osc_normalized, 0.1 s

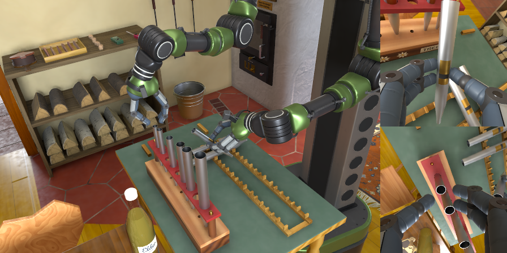R 637 26 238, -13 1 -99, -98 14 13, 24, tips 0 -21 145, 12 20 146, -12 20 147. L 473 87 138, 66 -44 -61, -37 -89 25, 13, tips 0 15 145, 12 -15 146, -12 -15 146. Base. Camera 781 863 767, -24 -79 -56, -93 35 -8

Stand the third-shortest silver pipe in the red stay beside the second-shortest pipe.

[-0.079, 0.076, 0.057, 0.002, -0.003, -0.104, 0.61, 0.000, 0.000, 0.000, 0.000, 0.000, 0.000, 0.000, 0.000, 0.000, 0.067, 0.019, 0.042, -0.027, -0.143, 0.016, 1.00, 0.000, 0.000, 0.000, 0.000, 0.000, 0.000, 0.000, 0.000, 0.000, 0.000, 0.000, 0.000]
